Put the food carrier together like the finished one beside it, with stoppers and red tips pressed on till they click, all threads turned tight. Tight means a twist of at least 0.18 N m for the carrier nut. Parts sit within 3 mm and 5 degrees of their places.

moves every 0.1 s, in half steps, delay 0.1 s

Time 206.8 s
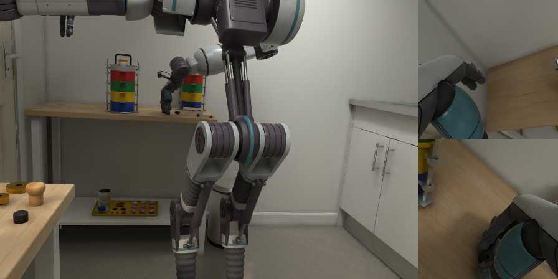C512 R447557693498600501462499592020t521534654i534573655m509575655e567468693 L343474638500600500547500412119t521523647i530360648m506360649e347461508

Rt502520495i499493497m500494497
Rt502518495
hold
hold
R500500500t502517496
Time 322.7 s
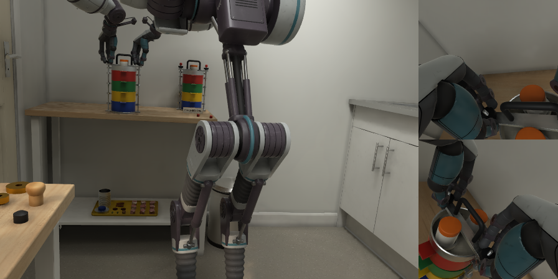C512 R411498688490599497434495575016t520539653i534575654m508577654e548429693 L375499681503600508558505419015t523459652i535424654m508424653e345417551

R498498500502532500500t504525491i497489496m500488495e469484493 L496496499500568498500t501473490i497515495m500511496
R500498500502536500500t505522493i498491497m500489496 L498496502500566498500t499477492i497513496m500509497
R500498500500546498500t505520494i498492497m500490496 L498496502500562498500t498480493i497512496m500508497
R498500498500552498500t505518494m500491496 L498496502500558498500t498482494i497511497m500507498e497516493
R498500498500556498500t505517495i498493498 L498496502500556498500t498483495i498510497m500506498
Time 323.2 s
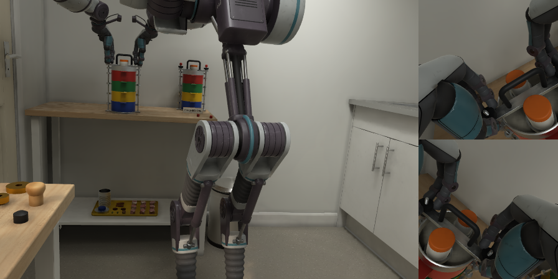C512 R411498688490599501461495592017t520539653i534575654m508578654e540427691 L375499681507600504510504401016t523460653i534424654m508424653e344419544

R498500498500570500500t504516495m500492497 L498496502500556498500t498484495i498509497
R498500498500592498500t504518495 L498496502500554498500t498485495
R497500495502594498500t503519494i499491497m500491496 L498496502500550498500m501506498
R497498495503580497500 L498496502500542498500t498486495i499508497
R499498496501552496500 L500496502500528498500
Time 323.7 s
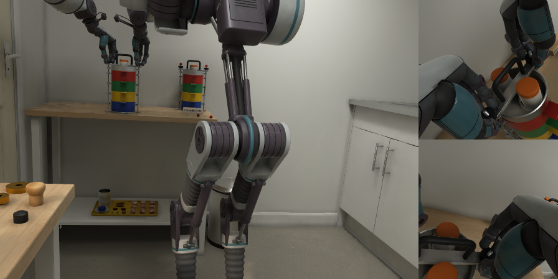C512 R411498688492599508535495594017t520539653i534576654m509578654e516429684 L374499681509600500461504408017t523460653i534423654m509423654e343423548

R500498498500524498500 L502496502500514498500t498484495i498509497m500506497
Lt498482494i498510497m500507497
Rt505520494i498491497m500490496 Lt498483494i498509497m500506497
Lt498485496i498508498m500506498
Lt499482494i498509497m500507497
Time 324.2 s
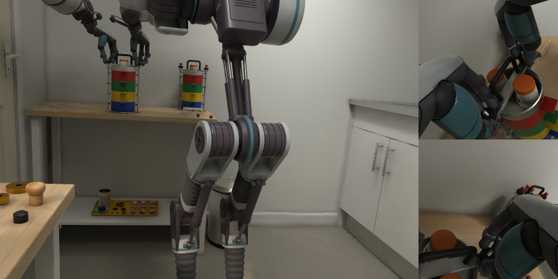C512 R411498688494599509544495590017t520539653i534575654m509578654e512430683 L374499681510600500455504411017t521460653i534424654m509423653e343424549

Rm499490496 Lt500479493i498511497m500509497
R502496498 Lt500478492i498511496m500509496
Lt500479493
Lt500480493i498510496
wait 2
R500496500t503514496i498494498m500493497 Lt500486496i498507498m500506498
Rt501504499i499498499m500498499 Lt500496499i499502499m500502499
Rt500499500i500501500m500501500 Lt500501500i500499500m500499500
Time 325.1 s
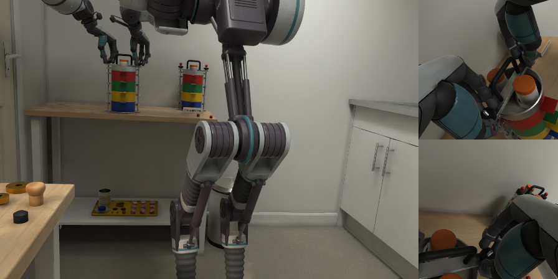C512 R411498688494599508544495590018t520539653i534576654m509578654e512430683 L374499681510600500455504411017t521461653i534424654m508423653e343424549

hold
Ri500501500m500501500 Lm500499500
Rt500499500i500501500 Lt500501500i500499500m500499500
Rt500497500i500503500m500503500 Lt500503500i500497500m500497500
Rt500496500i500504500m500503500
Rt500498500i500502500
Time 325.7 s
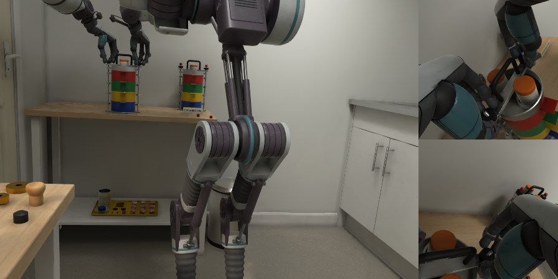C512 R411497688494599509544495590023t520536653i534578654m509580654e512430683 L374498681510600500455504411023t521463653i534421654m508420654e343424549

Rt501499500i500502500 Li500498500
R500500500500494500500 L500500500500496500500t500501500
R502500500500472500500i500502500 L500500498500484500500i499498500
R502500500498446500500 L500500498500470500500
R506498501498418500500 L503500497500458502500m501499500
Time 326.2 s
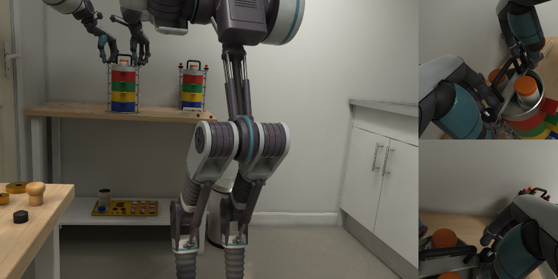C512 R410498688494599508537495593028t521534653i534582654m509583655e514429683 L374498681510600500460504409027t521466653i534418654m508418654e343423548

R506498501500402502500 L504498499500450502500
R505498503500412502500 L504500499500446502500e504482484
R503500503500432502500 L504500501502446500500
R500500502500442502500 L500502500502446500500e498508491
R498502502498448502500 L498502498500442502500e496518501
